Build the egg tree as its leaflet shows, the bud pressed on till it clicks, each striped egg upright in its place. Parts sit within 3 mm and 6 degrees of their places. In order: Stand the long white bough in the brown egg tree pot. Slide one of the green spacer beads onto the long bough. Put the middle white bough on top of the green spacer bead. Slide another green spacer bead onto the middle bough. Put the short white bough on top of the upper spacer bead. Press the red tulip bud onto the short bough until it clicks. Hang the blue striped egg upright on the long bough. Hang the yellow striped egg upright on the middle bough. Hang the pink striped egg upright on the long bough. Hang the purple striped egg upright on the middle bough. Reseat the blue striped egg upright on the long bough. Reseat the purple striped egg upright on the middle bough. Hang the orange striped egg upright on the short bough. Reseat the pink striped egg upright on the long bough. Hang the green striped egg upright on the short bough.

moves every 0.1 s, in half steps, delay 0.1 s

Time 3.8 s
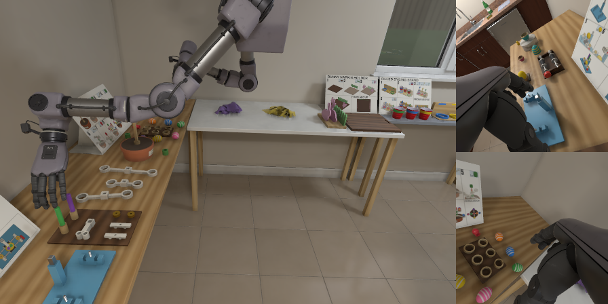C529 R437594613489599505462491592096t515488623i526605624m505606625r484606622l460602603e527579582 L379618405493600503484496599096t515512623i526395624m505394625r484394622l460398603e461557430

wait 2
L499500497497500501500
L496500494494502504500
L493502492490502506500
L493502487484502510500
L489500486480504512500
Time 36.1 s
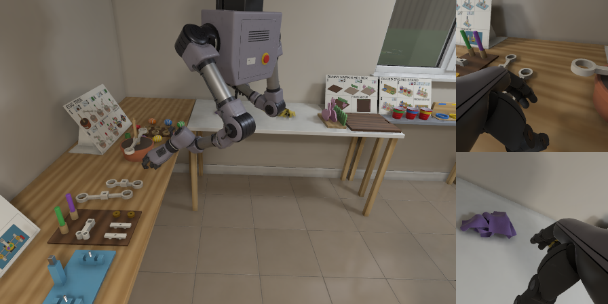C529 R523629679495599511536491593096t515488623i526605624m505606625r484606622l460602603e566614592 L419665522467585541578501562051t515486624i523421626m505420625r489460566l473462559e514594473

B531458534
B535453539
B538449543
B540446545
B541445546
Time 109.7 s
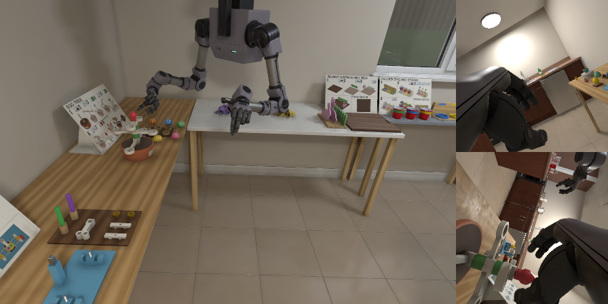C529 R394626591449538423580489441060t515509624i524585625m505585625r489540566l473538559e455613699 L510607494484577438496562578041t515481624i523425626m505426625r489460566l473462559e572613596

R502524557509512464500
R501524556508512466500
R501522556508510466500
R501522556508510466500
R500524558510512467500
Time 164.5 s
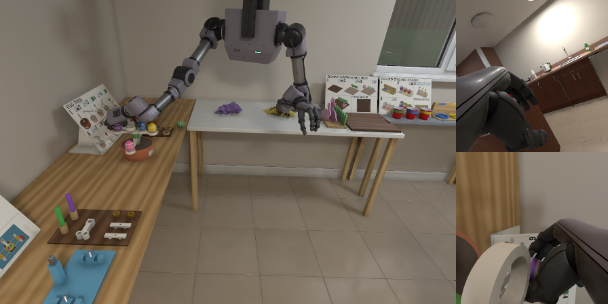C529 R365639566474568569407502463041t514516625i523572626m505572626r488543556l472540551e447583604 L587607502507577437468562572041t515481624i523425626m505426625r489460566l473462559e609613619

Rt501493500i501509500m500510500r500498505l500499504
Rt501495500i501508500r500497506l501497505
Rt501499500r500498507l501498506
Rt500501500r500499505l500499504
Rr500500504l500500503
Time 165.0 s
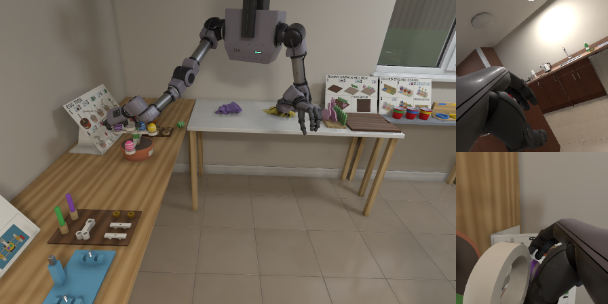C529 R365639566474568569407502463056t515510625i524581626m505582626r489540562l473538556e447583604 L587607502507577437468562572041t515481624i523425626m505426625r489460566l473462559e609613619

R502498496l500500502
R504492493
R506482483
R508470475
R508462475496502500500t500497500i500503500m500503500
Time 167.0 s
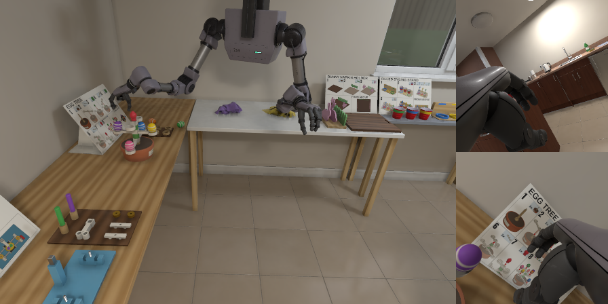C529 R366622589485598513401484507061t515509625i524584626m505585626r489540566l473538559e442604644 L587607502507577437468562572041t515481624i523425626m505426625r489460566l473462559e609613619

R532510539467520503500
R536514536468518502500
R539522533468518502500
R542526532468518502500
R548534529468518502500
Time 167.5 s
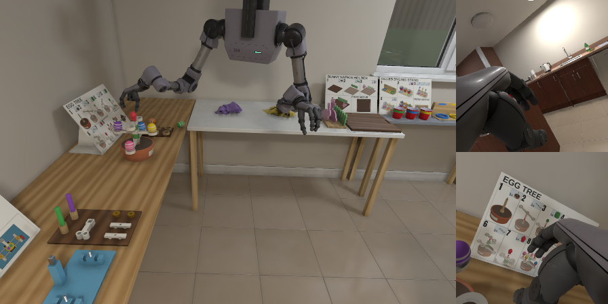C529 R374625598482597486405487528061t515509625i524584626m505585626r489540566l473538559e445608666 L587607502507577437468562572041t515481624i523425626m505426625r489460566l473462559e609613619

R552540526467518503500
R555544524467518503500
R554546521470516501500
R548542515475512501500
R538534510481510502500
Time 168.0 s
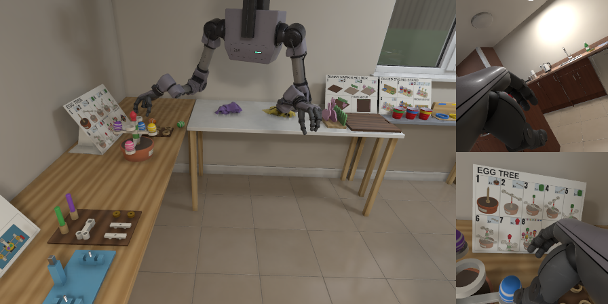C529 R387635604476589462411496546061t515509625i524584626m505585626r489540566l473538559e459611682 L587607502507577437468562572041t515481624i523425626m505426625r489460566l473462559e609613619

R521520506488506501500
R508508502
hold
hold
hold
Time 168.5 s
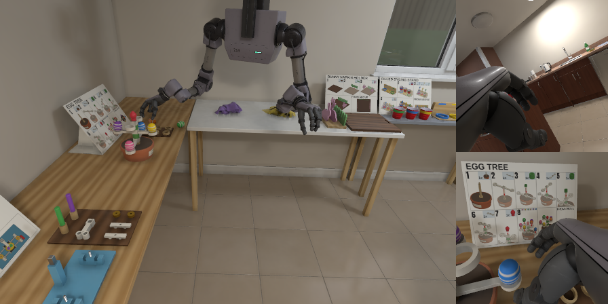C529 R393640605473585454414500550061t515509625i524584626m505585626r489540566l473538559e467612685 L587607502507577437468562572041t515481624i523425626m505426625r489460566l473462559e609613619

R495506493
R488514487
R481522479
R480526477
R481528475
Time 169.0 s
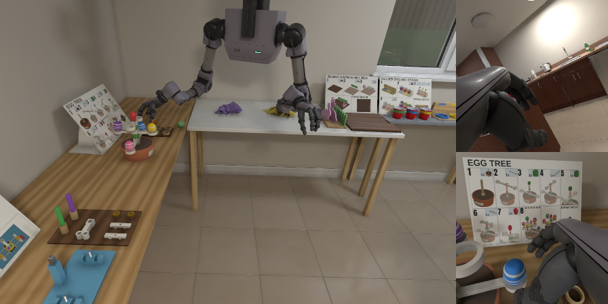C529 R390643602474585454414500550061t515509625i524584626m505585626r489540566l473538559e466612682 L587607502507577437468562572041t515481624i523425626m505426625r489460566l473462559e609613619

R484528478
R488526485
R492522489
R495516493
R498510495
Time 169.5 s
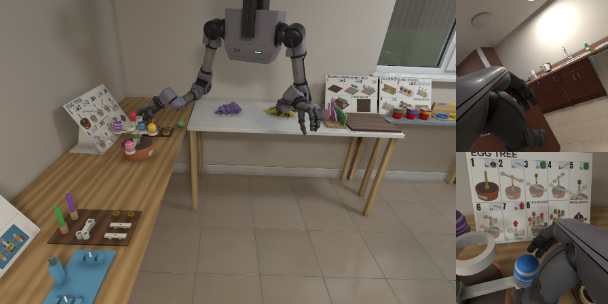C529 R387650598474585454414500550061t515509625i524584626m505585626r489540566l473538559e465613676 L587607502507577437468562572041t515481624i523425626m505426625r489460566l473462559e609613619

R499504497
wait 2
Rt500501500i500499500m500498500
Rt500504500i500496500m500495500
Rm500495500
Rt500504500i500496500m500495500
Rt500504500i500495500m500494500
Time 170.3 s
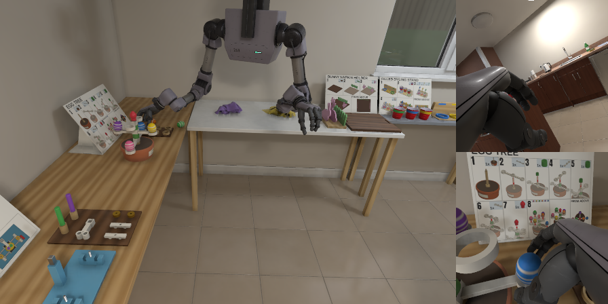C529 R386651597474585454414500550055t515511625i524581626m505581626r489540566l473538559e466614675 L587607502507577437468562572041t515481624i523425626m505426625r489460566l473462559e609613619

Rt500504500i500495500m500494500
Rt500504500i500495500m500494500
Rt500504500i499494500m500494500
Rt500504500i499494500m500500499
Rt500505500i499494500
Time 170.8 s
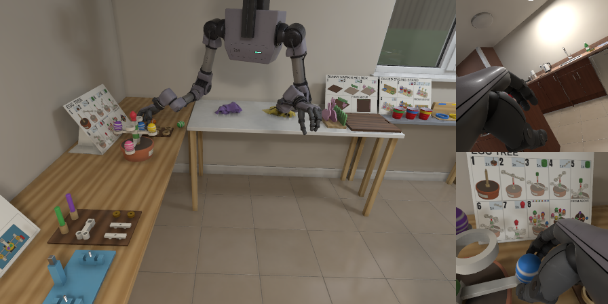C529 R386651597473585454414500550041t515517625i523574626m505573626r489540566l473538559e466614675 L587607502507577437468562572041t515481624i523425626m505426625r489460566l473462559e609613619

Rt500502499i500498499m500498499
Rt501507499i500496499m500494500r500500499l500500499
Rt501512498i499493498m500492499r500500497l500500497
Rt501515497i499492498m500492498
Rt501515497r500500497l500500498
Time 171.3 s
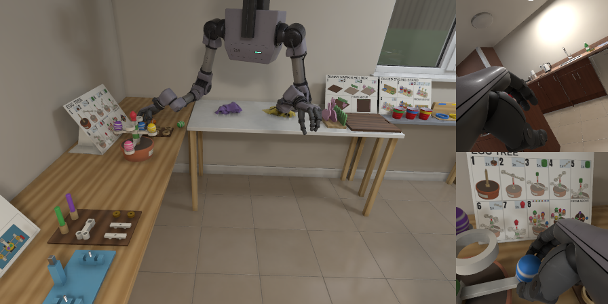C529 R386651597473585454414500550037t515519624i523571625m505571625r489540564l473538557e466614675 L587607502507577437468562572041t515481624i523425626m505426625r489460566l473462559e609613619

Rt501516497i499492499m500492498r500500497l500500498
Rl500500498
Rr500500497l500500498
hold
R500498500t502515497r500501497l500501498
R501494503
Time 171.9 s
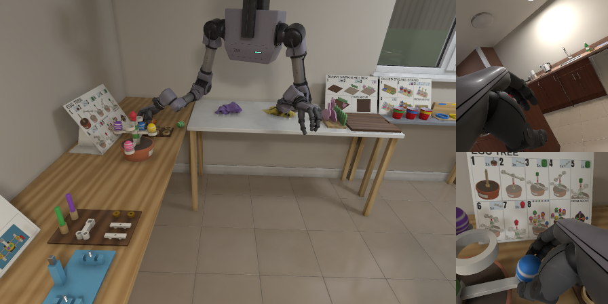C529 R386651597473585454414500550037t515519624i523570626m505571625r489540559l473538554e466614675 L587607502507577437468562572041t515481624i523425626m505426625r489460566l473462559e609613619

R504486506
R507474513r500501499l500501498
R512464517
R512460520501502503500
R512462517503504504500r500501499l500501500
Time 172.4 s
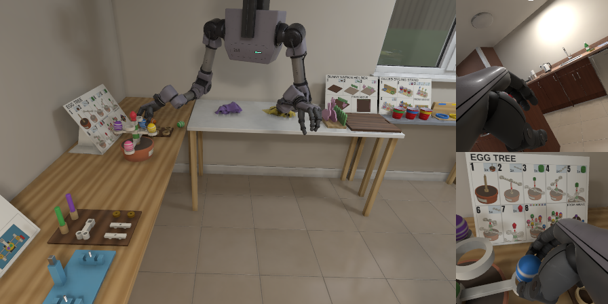C529 R388646599473585454414500550037t515519624i523570626m505571625r488542557l472539551e465613678 L587607502507577437468562572041t515481624i523425626m505426625r489460566l473462559e609613619

R509480509504508506500
R507498499503510508500
R504514493503510508500
R500520491504508506500
R499514493503506504500
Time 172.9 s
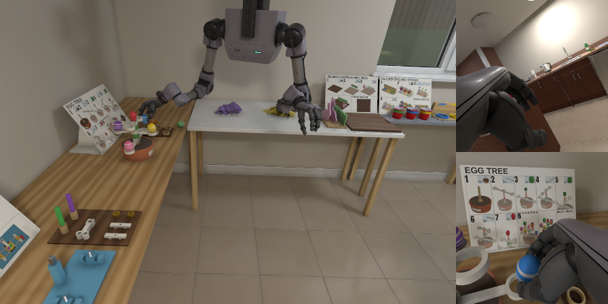C529 R390642601466584458417494556037t515519624i523570626m505571625r488543556l472540551e469614677 L587607502507577437468562572041t515481624i523425626m505426625r489460566l473462559e609613619

R500504496501502503500
hold
hold
R496504496501500498500
R490508488503500495500
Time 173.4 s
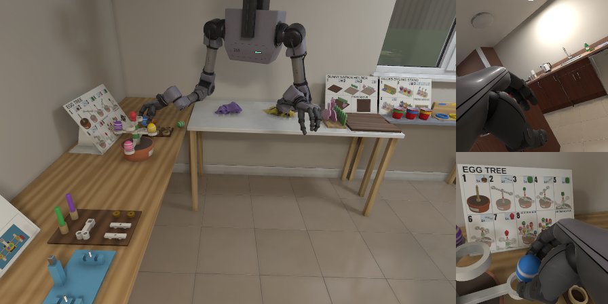C529 R390644600463584460419491558037t515519624i523570626m505571625r488543556l472540551e471615674 L587607502507577437468562572041t515481624i523425626m505426625r489460566l473462559e609613619

R488514485502500492500
R488518485501500494500
R491520491502500496500
R496520496
R499514497501500498500
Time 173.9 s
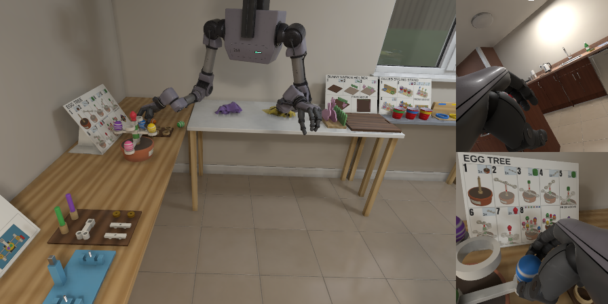C529 R387648597467586462419494558037t515519624i523570626m505571625r488543556l472540551e468615670 L587607502507577437468562572041t515481624i523425626m505426625r489460566l473462559e609613619

R500508500
R500504500
hold
hold
hold
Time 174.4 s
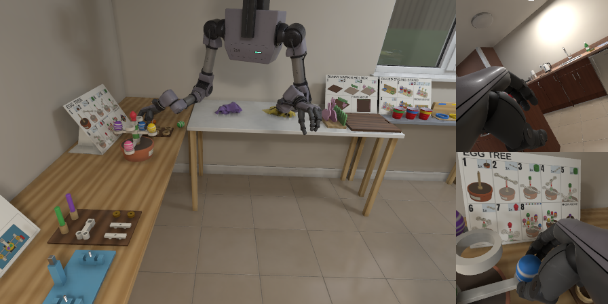C529 R387650597467587462419495558037t515519624i523570626m505571625r488543556l472540551e468615669 L587607502507577437468562572041t515481624i523425626m505426625r489460566l473462559e609613619

Rt501508499i500496499m500496499
Rt501500500i500499500m500499500
Rt500499500i500501500m500501500
hold
Rt499500500i500501500m500501500
Rt500499500i500501500m500501500
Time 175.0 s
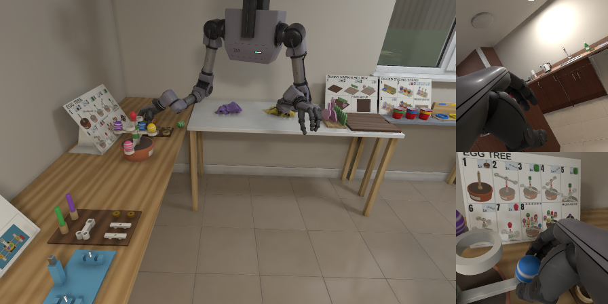C529 R387650597467587462419495558040t515517624i523572626m505572626r488543556l472540551e468615669 L587607502507577437468562572041t515481624i523425626m505426625r489460566l473462559e609613619

Rt500495500i500505500m500506500
Rt500493500i501510500m500509500r500498505l500499504
Rr500497506
Rt500498500r500498508l500499504
Rt500501500l500499504
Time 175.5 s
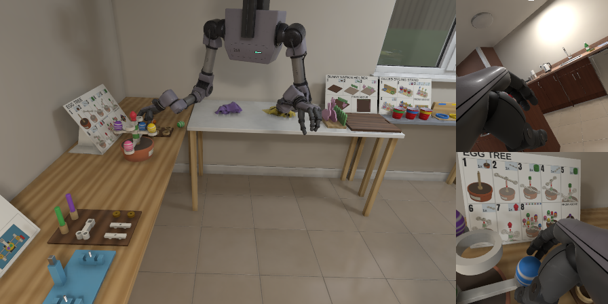C529 R387650597467587462419495558055t515511624i524580626m505581626r489541560l473539554e468615669 L587607502507577437468562572041t515481624i523425626m505426625r489460566l473462559e609613619

Rr500500504l500499504
R501498503l500499503
R503492504
R507478508
R512464513
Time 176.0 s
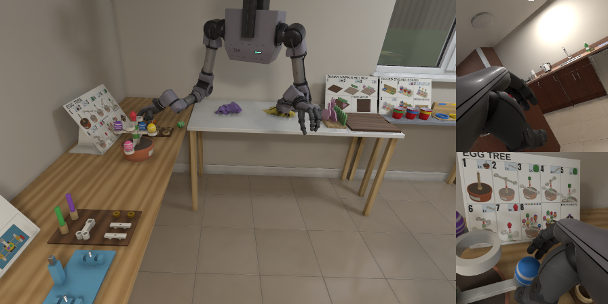C529 R387649597467587462419495558055t515512624i524582626m505582626r489540566l473538559e468615669 L587607502507577437468562572041t515481624i523425626m505426625r489460566l473462559e609613619

R510448512500498500500t500497500i500503500m500503500
R502434505498494499500
R488426489498490499500
R472428472498484499500
R457438456496480498500
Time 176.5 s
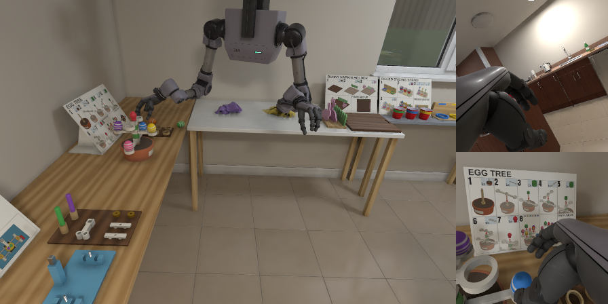C529 R388635599469586460416496555060t515509624i524585626m505585626r489540566l473538559e465614673 L587607502507577437468562572041t515481624i523425626m505426625r489460566l473462559e609613619

R444454442496474498500
R440478438496472498500
R440498438495472497500
R450512448495478497500
R463518463496484498500
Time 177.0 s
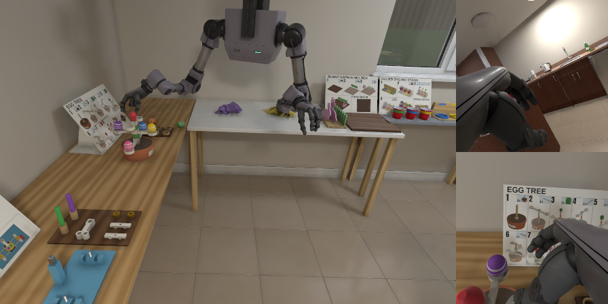C529 R375626584481585452406499534061t515509624i524585626m505585626r489540566l473538559e448609666 L587607502507577437468562572041t515481624i523425626m505426625r489460566l473462559e609613619

R478516478498490499500
hold
hold
hold
R496510489
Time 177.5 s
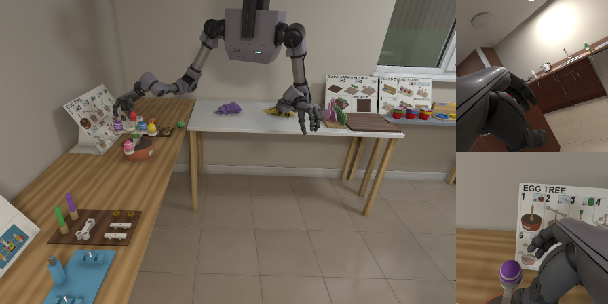C529 R369628578486585449404500527061t515509624i524585626m505585626r489540566l473538559e445607663 L587607502507577437468562572041t515481624i523425626m505426625r489460566l473462559e609613619

R488518478
R486528470
R485534468
R489534472
R493530478
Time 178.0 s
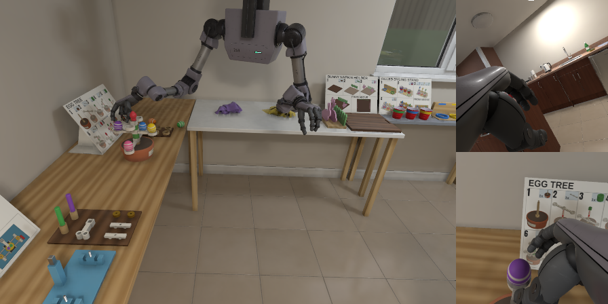C529 R367634573486585449404501527061t515509624i524585626m505585626r489540566l473538559e446608656 L587607502507577437468562572041t515481624i523425626m505426625r489460566l473462559e609613619

R496522487
R497514492
hold
hold
R500500500
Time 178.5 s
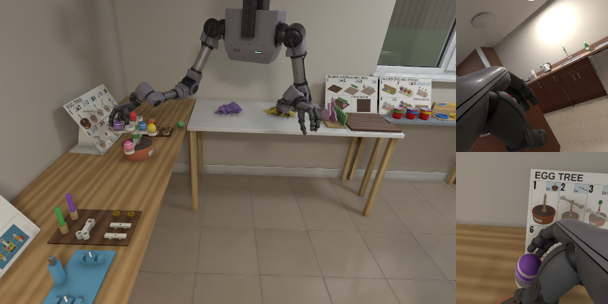C529 R366639569486585449404500527061t515509624i524585626m505585626r489540566l473538559e447608651 L587607502507577437468562572041t515481624i523425626m505426625r489460566l473462559e609613619

hold
Rt500502500m500498500
Rt500505500i500496500m500494500
Rt500505500
Rt500505500m500494500
Rt500504500i500496500m500494500
Rt500504500i500495500m500494500
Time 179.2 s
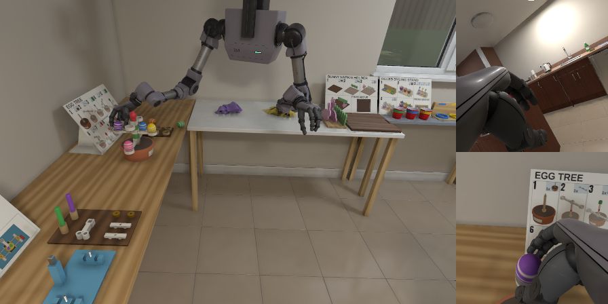C529 R366639569486585449404500527051t515514624i524581626m505579626r489540566l473538559e447608651 L587607502507577437468562572041t515481624i523425626m505426625r489460566l473462559e609613619

Rt500504500i500495500m500494500
Rt500504500i499494499m500499499
Rt500504500i499494499
Rt500504500i499494500
Rt500502500i500499500m500498500
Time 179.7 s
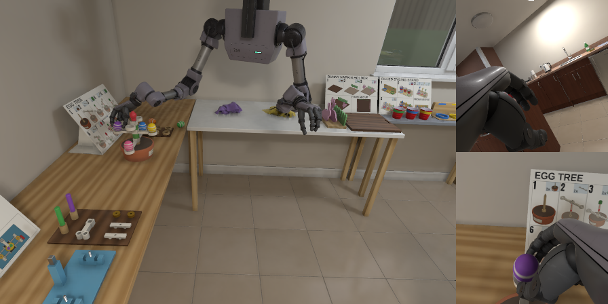C529 R365639569486585449404500527040t515519625i523574625m505574625r489540566l473538559e447608651 L587607502507577437468562572041t515481624i523425626m505426625r489460566l473462559e609613619

Rt501508498i500496499m500495499r500500498l500500499
Rt501513497i500494498m500492498r500500497l500500497
Rt501514497i499492498r500500497
Rt501508499i500495499m500496499r500500497l500500498
Rr500500497l500500498
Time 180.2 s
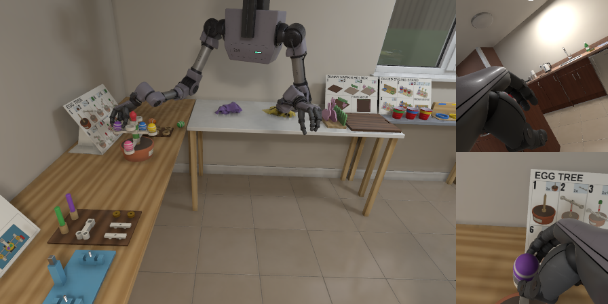C529 R366639569486585449404500527037t515521624i523574625m505572625r489540563l473538557e447608651 L587607502507577437468562572041t515481624i523425626m505426625r489460566l473462559e609613619

Rr500500497l500500498
Rr500500497l500500498
hold
Rr500501498l500501498
R501494503
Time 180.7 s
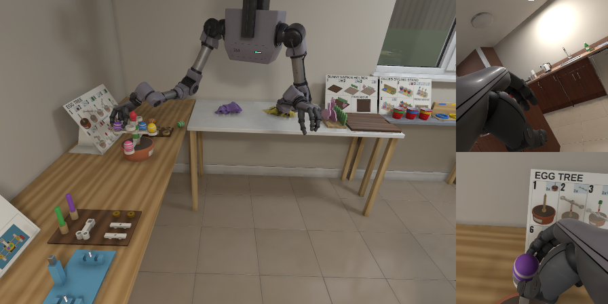C529 R366639569486585449404500527037t515521624i523574625m505572625r489540558l473538554e447608651 L587607502507577437468562572041t515481624i523425626m505426625r489460566l473462559e609613619

R503486508
R505472516r500501499l500501498
R505458521
R504456522503498499500
R502462519504496496500t501509498i500495499r500501499l500501500
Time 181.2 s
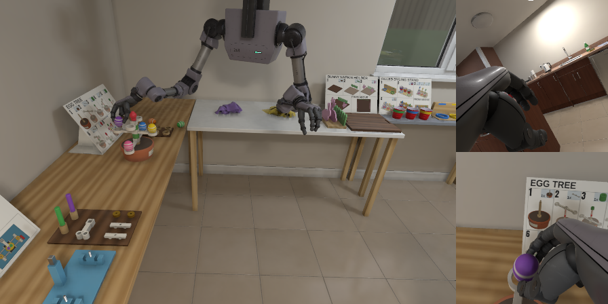C529 R367632573486585449404500527037t515520624i523574625m505572625r488542557l472540551e446608655 L587607502507577437468562572041t515481624i523425626m505426625r489460566l473462559e609613619

R498480508507496490500
R492500498511494488500r500501499
R491516491511494488500
R492520489510496489500
R495514493t500508499
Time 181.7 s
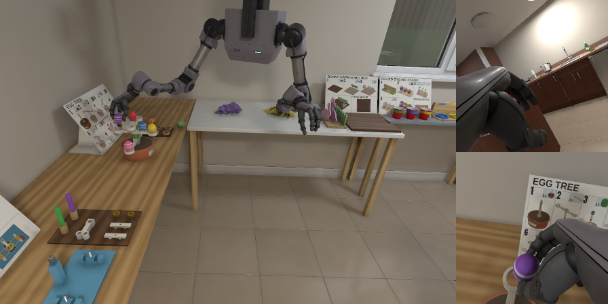C529 R366631574496589456403507523037t515521624i523574625m505572625r488543556l472540551e441605655 L587607502507577437468562572041t515481624i523425626m505426625r489460566l473462559e609613619

R497504496503498499500
hold
hold
R499504493497500496500
R500508487494500495500
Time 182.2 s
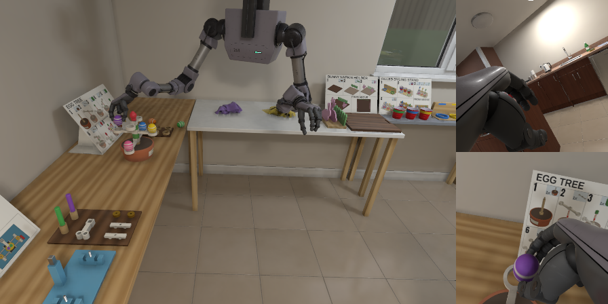C529 R365632573498590457403508522037t514520624i523573625m505572625r488543556l472540551e440604652 L587607502507577437468562572041t515481624i523425626m505426625r489460566l473462559e609613619

R498514481494500495500
R499518484494500495500
R499520488
R499520497
R500514500
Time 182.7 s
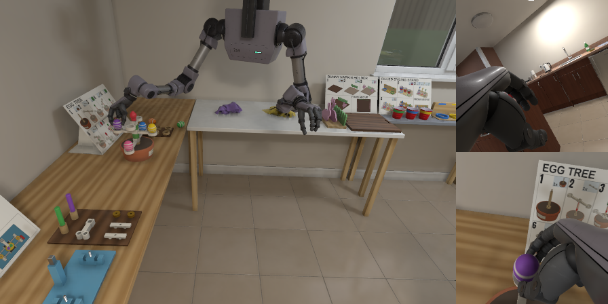C529 R365636569502588453403513521037t514520624i523573625m505572625r488543556l472540551e441604649 L587607502507577437468562572041t515481624i523425626m505426625r489460566l473462559e609613619

R500508500
hold
Rt502509499
hold
hold
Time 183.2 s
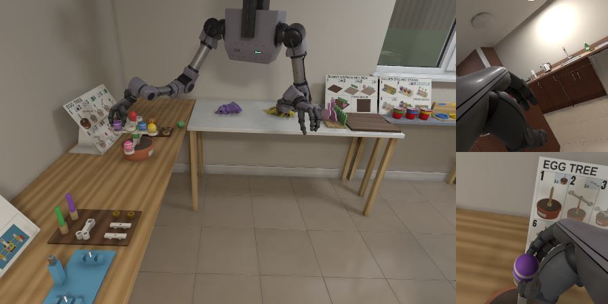C529 R365638569502588453403513521037t515520624i523574625m505572625r488543556l472540551e441604649 L587607502507577437468562572041t515481624i523425626m505426625r489460566l473462559e609613619

Rt500504500i500498500m500498500
Rt499500500i500499500m500499500
Rt499499500i500501500m500501500
hold
Rt500499500i500501500m500501500
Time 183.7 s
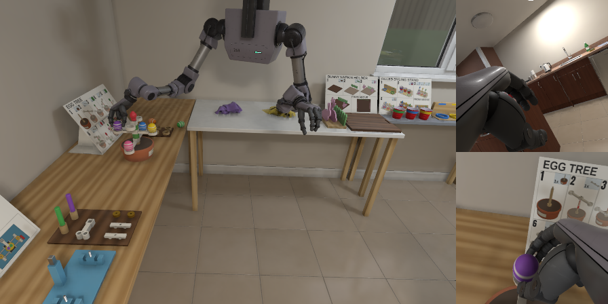C529 R365638569502588453403513521040t514519625i523575625m505573625r488543556l472540551e441604649 L587607502507577437468562572041t515481624i523425626m505426625r489460566l473462559e609613619

Ri500501500m500502500
Rt500495500i500505500m500505500
Rt500493500i501507500m500508500r500498505l500498504
Rr500497506l501498505
Ri500502500r500498508l501498506
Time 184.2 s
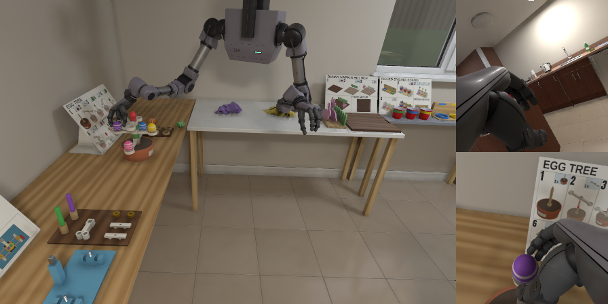C529 R365638569502588453403513521052t514514625i524581625m505580625r488542558l473539553e441604649 L587607502507577437468562572041t515481624i523425626m505426625r489460566l473462559e609613619

Rl500499504
Rr500500504l500500503
R499498502
R499490506t501500500l500500501
R500478513
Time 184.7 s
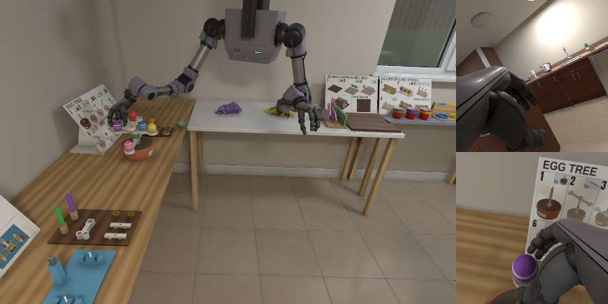C529 R365637569502588453403513521055t514512625i524582625m505582625r489540566l473538559e441604649 L587607502507577437468562572041t515481624i523425626m505426625r489460566l473462559e609613619

R500464522501502498500
R500458531500506496500t500497500i500503500m500503500
R502462546502510492500
R505482556504516488500
R507500566505524485500
